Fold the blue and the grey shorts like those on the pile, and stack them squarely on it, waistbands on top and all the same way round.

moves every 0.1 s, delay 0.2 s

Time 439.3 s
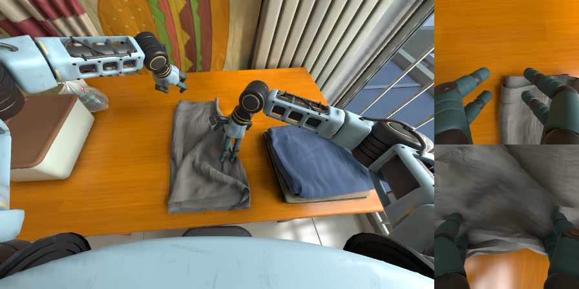C558 R507626331466594495484500599112t519434631i519566631m481566631r481434631e591574293 L458605384500587550600500501043t519530631i519470631m481471631r481530631e411537298 E500558

R526487500t500502500i500498500m500498500r500502500
R516477502t500505501i500493502m500492502r500507502
R509470503500501500500t500502499i500498499m500499499r500502499
R505470504501504501500t500506501i500491502m500490502r500510502
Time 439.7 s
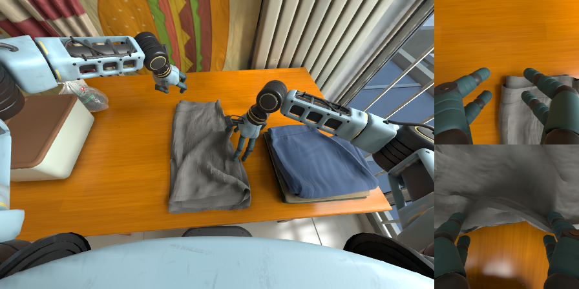C558 R518625331466594495484500599109t519437632i519562632m481562632r481438632e599571289 L457605384500587550600500501043t519530631i519470631m481471631r481530631e411537298 E500558

R503475503501508501500t500502500i500499499m500499499r500501499
R503480505501512502500t500503501i500497501m500496501r500503501
R503483508501515503500t500510502i500486502m500486502r500514502
R503484511501516504500t500502499i500499499m500499499r500501499
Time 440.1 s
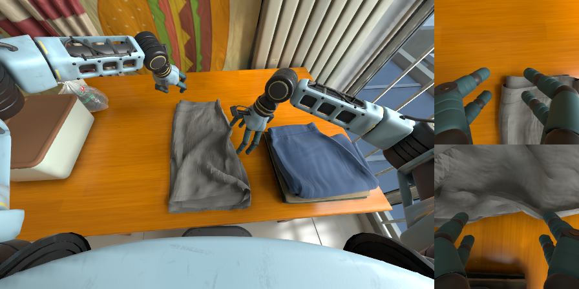C558 R521616332465594496487499599098t519442632i519557633m481556633r481444633e601568288 L458605384500587550600500501043t519530631i519470631m481471631r481530631e411537298 E500558

R504484513502517504500t500500498i500502498m500501498
R504484515502517504500t500499498i500504497m500503497r500496497
R505483517502517503500t500503499i500500498m500499498r500500498
R505482520502517504500t500505500i500497499m500496499r500503499
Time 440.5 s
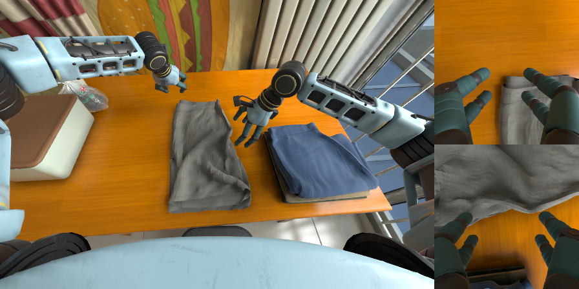C558 R521611335462592503504498600091t519446632i519553633m481552632r481447633e603566287 L458605384500587550600500501043t519530631i519470631m481471631r481530631e411537298 E500558

R506481522502517503500t500505500i500496500m500495500r500505500
R506481524502517504500t500505500i500495500m500495500r500505500
R506481524502516504500t500505500i500495500m500494500r500505500
R506481525502516504500t500505500i500495500m500495500r500505500
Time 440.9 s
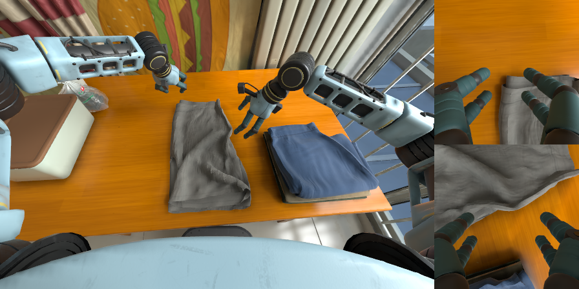C558 R523606342460591512522497597086t519450631i519552631m481550631r481449631e604565287 L458605384500587550600500501043t519530631i519470631m481471631r481530631e411537298 E500558

R506481524502516503500i500495500r500505500
R505486518502512502500t500504500i500494500m500494500r500506500
R503491510t500509500i500486500m500485500r500514500
Rt500501500i500498500m500500501r500501500
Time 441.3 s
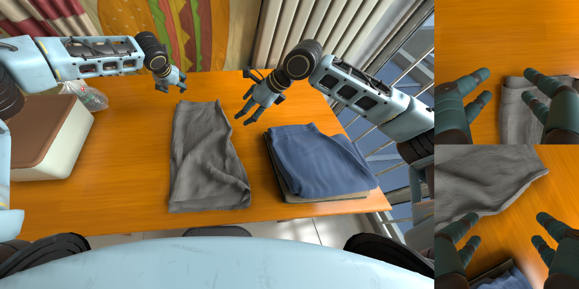C558 R525600350459589521539496592074t519456631i519546631m481544631r481454631e604564288 L458605384500587550600500501043t519530631i519470631m481471631r481530631e411537298 E500558

R500498500t500498500m500504500
hold
Ri500503500
R499500497t500499500 L500500499
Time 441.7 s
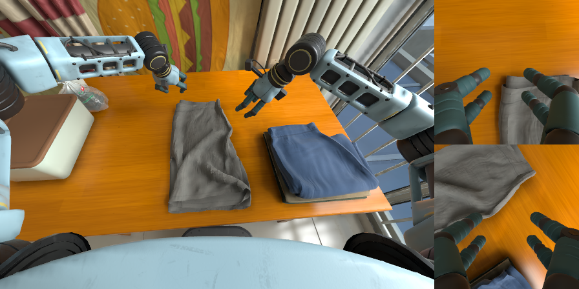C558 R526598352460588524545496589065t519459631i519540631m481539631r481460631e603563288 L458605384500587550600500501043t519530631i519470631m481471631r481530631e411537298 E500558

R495502489499499499500t500499500e501497500 L500502498
R490504478499498498500t500499500i500501500m500501500r500499500 L500505498500501499500
R487506470499497498500 L500506497e501501501
R485506465498496497500t500499500i500501500m500501500r500499500 L500507497
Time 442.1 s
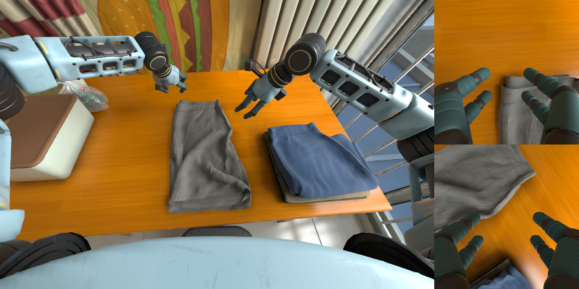C558 R525598352460588524545496589069t519457631i519543631m481543631r481457631e604563288 L458605384500587550600500501043t519530631i519470631m481471631r481530631e411537298 E500558

R484507464498496497500 L500507497500500499500
R484507463498496497500t500499500i500501500m500501500r500499500 L501507497
R483507463498496497500 L500508498
R484507463498496497500t500499500i500501500m500501500r500499500 L500507498500500499500
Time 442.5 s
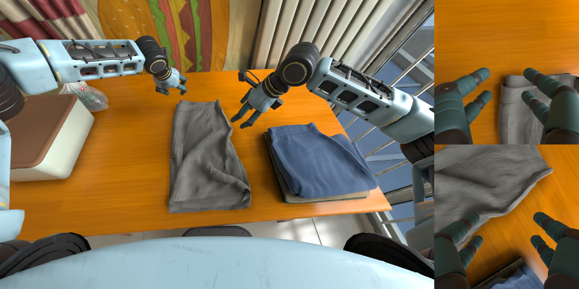C558 R521600342462590522541496591071t519456631i519543631m481543631r481457631e604563287 L458608383501587550600499500043t519530631i519470631m481471631r481530631e411537298 E500558

R484507463498496497500i500501500r500499500 L500507497
R484507464498496497500t500499500m500501500 L500507497
R484508464498496497500i500501500r500499500 L500508497501500499500
R484508464497495497500t500499500i500502500m500501500r500498500 L500508497
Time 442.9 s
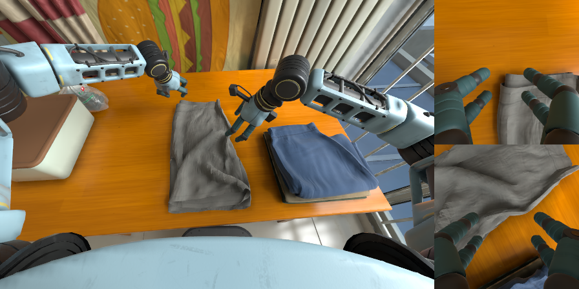C558 R516603331464591519538496593072t519456631i519544631m481544631r481456631e604564288 L458610383502587549600498500043t519530631i519470631m481471631r481530631e411539299 E500558

R484508464497495496500m500501500 L500508498
R483508464497495496500t500499500m500502500 L500508497500500499500
R484509464498495496500 L500509497500500498500
R484510464498494496500t500499500i500501500m500502500r500499500 L500509497t500499500r500499500
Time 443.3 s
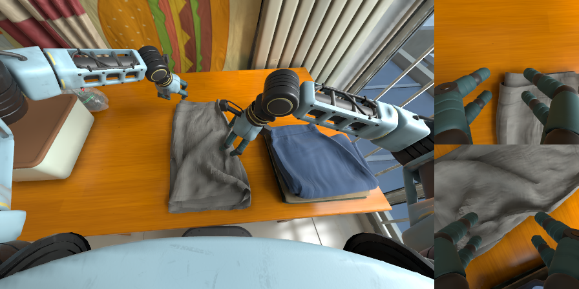C558 R511605320466593515533497594074t519455631i519545631m481545631r481455631e602565289 L458613382502587550600497500043t519530631i519470631m481471631r481530631e410540299 E500558

R485511465497494495500t500499500e483503511 L500510498500501498500
R485514466496493494500t500498500i500502500r500498500 L501511498500501498500
R488519473496492494500m500501500 L500515498
R491526481497493494500 L500519498e504508503
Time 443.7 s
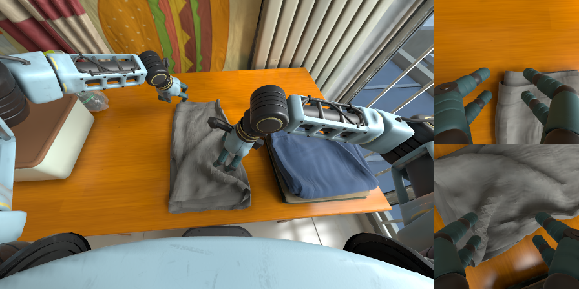C558 R506608309470595511527498596076t519454631i519546631m481546631r481454631e597567292 L458616382504587550600496500043t519529631i519470631m481471631r481529631e410541299 E500558

R495532489498495496500 L500521498500500499500e505510504
R498536494 L501522498e505509503
R500538498499499499500 L501521499
R501537499 L500518499
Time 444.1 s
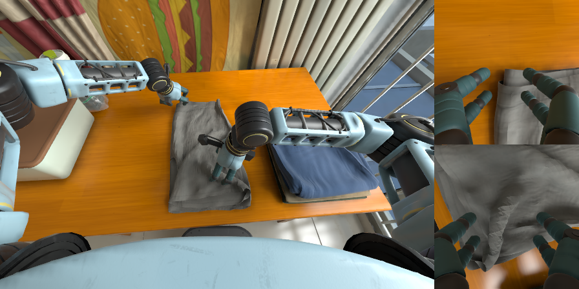C558 R503615302476597505520500598079t519452631i519547631m481547631r481453631e592569294 L458621381505587550600494499043t519529631i519470631m481471631r481529631e410544299 E500558

R500527499 L500513499
R501516498
R505506496
R510502495
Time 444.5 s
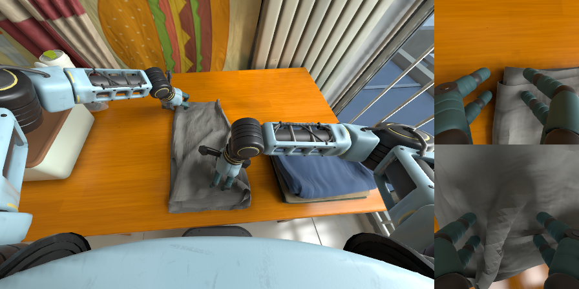C558 R503627302477597504519500598079t519452631i519547631m481547631r481453631e592574293 L458627381506587550600494499043t519529631i519470631m481471631r481529631e411547300 E500558

R514500494
R516500493
R517501493 Lm500501500
R517501492
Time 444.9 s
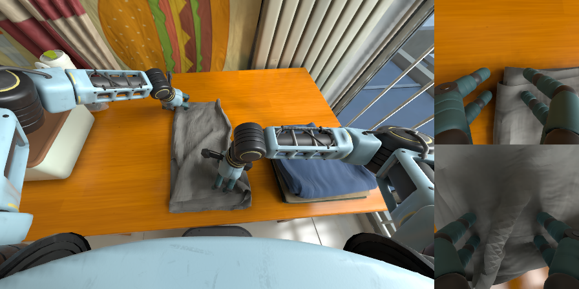C558 R505628301476597505519500598079t519452631i519547631m481548631r481453631e594575291 L458628382506586550600494499043t519529631i519470631m481471631r481529631e412547300 E500558

R517501492 Lr500501501
R517501492
R517501492
R517501492m500498501
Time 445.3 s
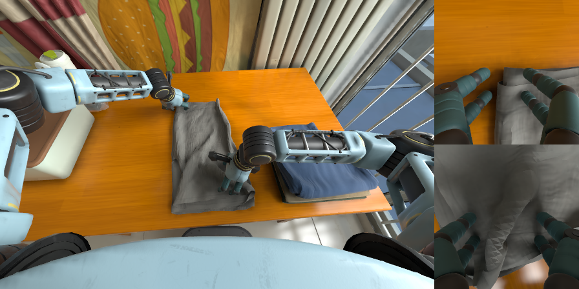C558 R510629299476597505519500598079t519452631i519547631m481549631r481453631e599574288 L458628382506586550600494499043t519529631i519470631m481471631r481529631e412547300 E500558

R517501492
R517501492m500497501 Lr500501500
R517501492
R517501492m500496500
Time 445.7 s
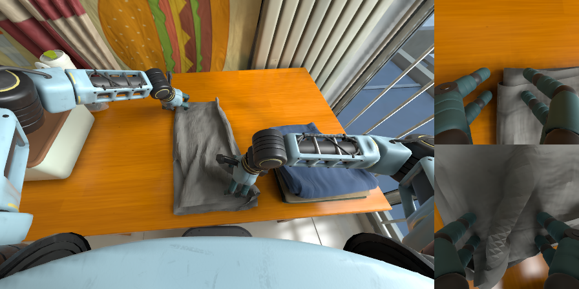C558 R515629297476597505519500598079t519452631i519547631m481549631r481453631e604573285 L458628382506587550600494499043t519529631i519470631m481471631r481529632e412547300 E500558

R517501492m500495500 Lr500499500
R517500493
R515495496
R512489501m500497500r500501500
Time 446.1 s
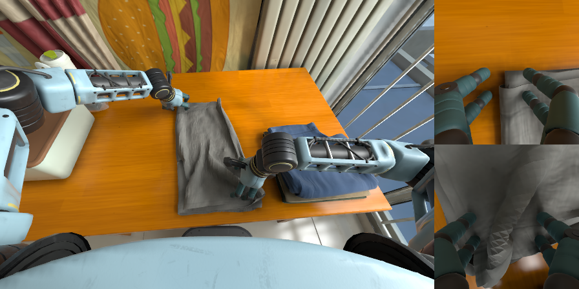C558 R520629295476597505519500598079t519452631i519547631m481549631r481453631e608571281 L458628382506587550600493499043t519529631i519470631m481471631r481531631e412547300 E500558

R506481511t500504500i500494500m500493500r500507500e504486502 Lr500497499
R501476519500500500500t500501500i500499500m500499500r500501500 Lr500497499
R498479518t500505500i500493500m500493500r500507500 Lr500497499
Rt500499500i500501500m500502500r500498500
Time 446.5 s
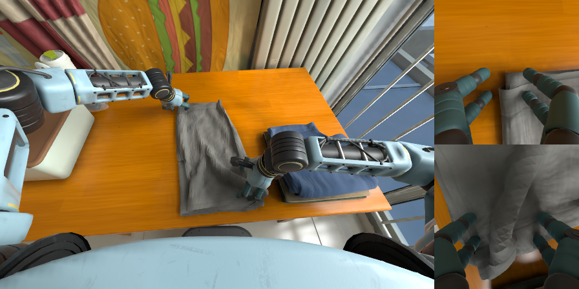C558 R524626295476597505519500598077t519453631i519547631m481546631r481454631e611569278 L458628382506587550600494499043t519529631i519470631m481471631r481531631e411547300 E500558

Rt500499500m500502500 Lr500497500
hold
hold
hold
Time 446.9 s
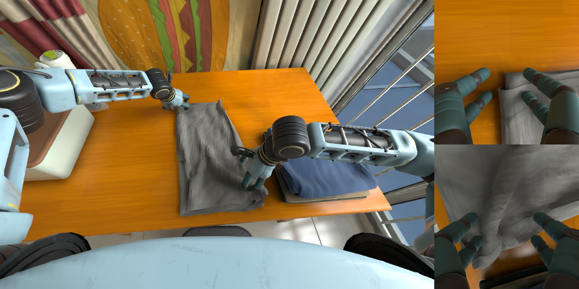C558 R523621299476597504519500598074t519455631i519544631m481544631r481456631e611566280 L458628382506587550600494499043t519529631i519470631m481471631r481530631e411547300 E500558

hold
Lm500500499
Lm500499500
Lm500499500
R500496505500502501500t500502500i500497500m500496500r500503500 Lm500500501
R502489518501506502500t500506500i500491500m500491500r500509500
R503482531503511504500t500502500i500497500m500496500r500504500
R503477540504514505500t500501500i500501500m500501500r500499500 Lr500497501
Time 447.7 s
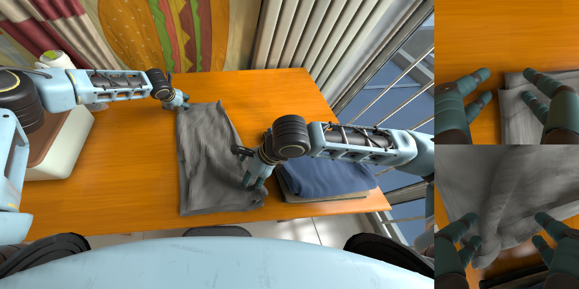C558 R523620300476597505520500598073t519455631i519544631m481544631r481456631e611566280 L458628382506587550600493499043t519529631i519470631m481471631r481529631e411547300 E500558

R501476544504515505500t500501500i500501500m500501500r500499500
R499476545504515505500t500501500
R497477547504515506500t500502500i500497500m500497500r500503500 Lr500497500
R496480547505515506500t500507499i500489499m500488499r500511499
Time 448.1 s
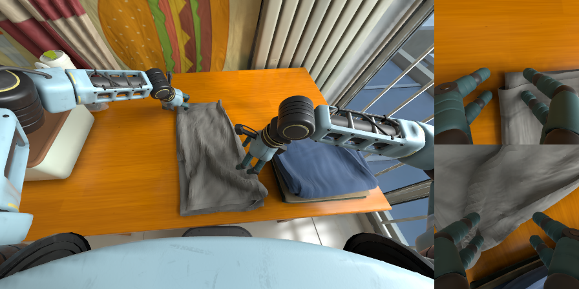C558 R524614312472595511533498594068t519458631i519542631m481542631r481458631e611564280 L458628382506587550600494499043t519529631i519470631m481471631r481529632e411547300 E500558

R494483548505516506500t500502500i500497500m500496500r500503500
R492486548505516506500t500511499i500486498m500485498r500515498e486498515
R491490547505517506500t500501500i500501500m500502500r500498500e485499515 Lm500500499r500497499
R490494544505518506500t500499500r500497500e484500515
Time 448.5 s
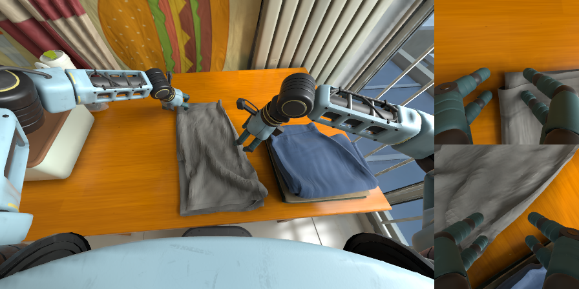C558 R523608327469593520548497587058t519462631i519536631m481535631r481464631e609563283 L458628382506587550600493499043t519529631i519470631m481471631r481529632e411547300 E500558

R489497540505519505500t500497501m500506501r500495501 Lr500498499
R489499535505521505500i500502500
R488500533506521505500t500501500m500500501r500501500
R487500532506522505500i500499500m500499500r500501500
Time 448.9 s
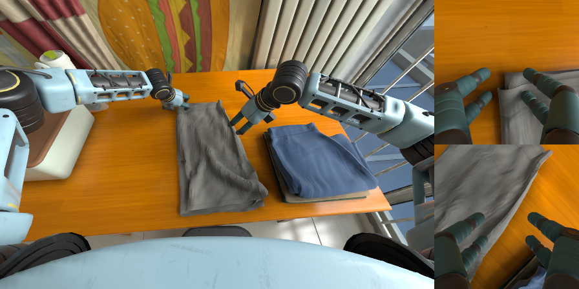C558 R520606341469590530564497576056t519463631i519536631m481536631r481464631e604563287 L458628382506587550600493499043t519529631i519470631m481471631r481529631e411547300 E500558

R486501531506522505500t500502500i500497500m500496500r500503500
R486501531506522505500t500506499i500490499m500490499r500510499 Lm500500501
R485501531506522506500t500502500i500497500m500497500r500503500
R484501532506522506500i500501500m500501500r500499500
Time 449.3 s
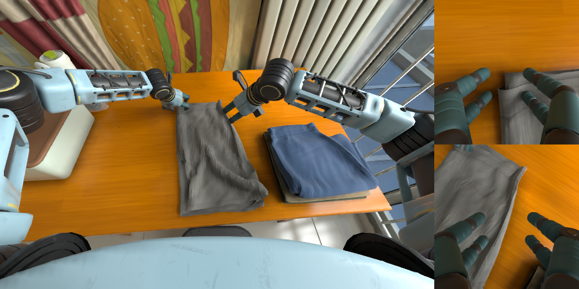C558 R516606352472587542580497559053t519465631i519534631m481534631r481466631e599565292 L458628381506587550600493499043t519529631i519470631m481471630r481529631e411547300 E500558

R482501532505522505500t500500501i500502500m500502500r500498500e471505515
R481501532505521505500t500501500i500501500e468503516
R480500532505521505500t500502500i500497500m500496500r500503500
R479500532506521505500t500505499i500491499m500491499r500509499
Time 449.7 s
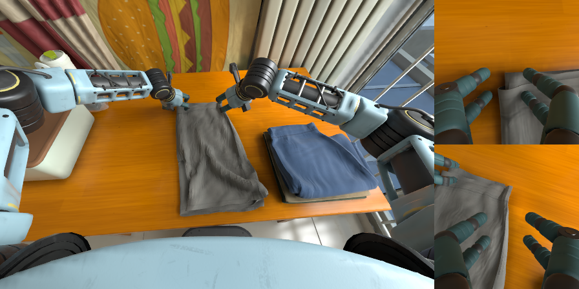C558 R511606363478583552592500539049t519467631i519532631m481532631r481468631e591567296 L458628381506587550600494499043t519529631i519470631m481471631r481529631e411547300 E500558

R479500532506522505500t500502500i500497500m500497500r500503500 Lr500498500
R478501532506522505500i500501500m500501500r500499500
R480501527505519504500 Lm500499500
R486501518504513503500
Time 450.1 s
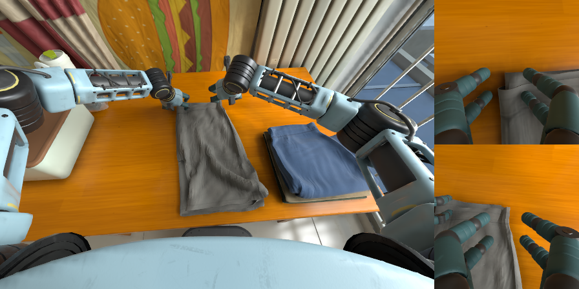C558 R506606373487579560598503517041t519471631i519527630m481527631r481473631e580567301 L458627381506587550600494499043t519529631i519470631m481471631r481529631e411547300 E500558

hold
hold
hold
hold
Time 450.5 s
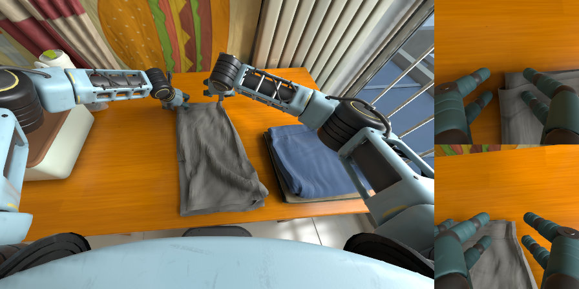C558 R502606379493577564600506503044t519470631i519530631m481529631r481470631e570568303 L458627381506587550600493499043t519529631i519470631m481471631r481529631e412547300 E500558

R505499488498494498500t500499500m500502500r500499500
R510499476496487496500t500498500i500502500r500498500e523497496 Lm500498501
R515499466494482494500m500502500e533496493
R516500462494480494500t500498500i500503500m500503500r500498500e536495491
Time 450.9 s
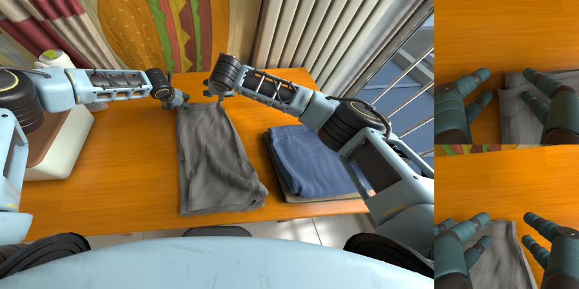C558 R502606378492577563600506505044t519470631i519530631m481530631r481470631e570568303 L458627381506587550600493499043t519529631i519470631m481471631r481529631e411547300 E500558

R516500462493479493500t500498500m500502500
R515500462493479493500t500498500i500502500m500503500r500497500
R514500463492479493500t500498500
R514500463492479493500t500498500i500502500m500502500 Lm500498500
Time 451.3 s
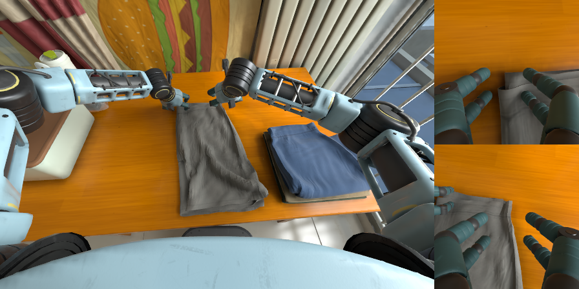C558 R506606367485581556597500526049t519467631i519533631m481532631r481468631e581567300 L458628381506587550600493499043t519529631i519470631m481471631r481529631e411547300 E500558

R513500464492479493500
R513500464493478493500t500498500i500503500m500502500r500498500
R512500465493478493500
R512500466492479493500t500498500m500503500r500497500 Lr500498501
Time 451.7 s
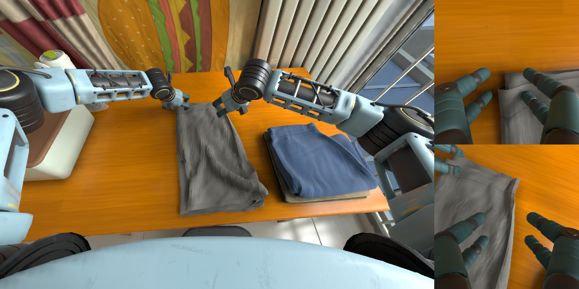C558 R510606355480586546588496546053t519465631i519534631m481534631r481466631e589566297 L458628381506587550600493499043t519529631i519470631m481471631r481529631e411547300 E500558

R511500467492479493500e515492493
R510500468492479493500t500498500i500502500m500503500r500497500
R509501469493479493500m500502500 Lr500498500
R509501470493479493500t500498500i500503500m500502500
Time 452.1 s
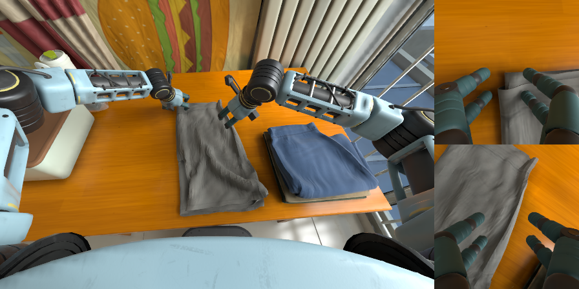C558 R514607345477591535575494566057t519463631i519536630m481537631r481463631e595565294 L458627382506587550600493499043t519529631i519470631m481471631r481529632e411547300 E500558

R508501471493479493500t500498500
R508501472492479493500t500498500i500503500m500502500r500498500
R507501473492479493500t500498500
R507501473492479493500t500498500m500502500r500497500 Lr500498499
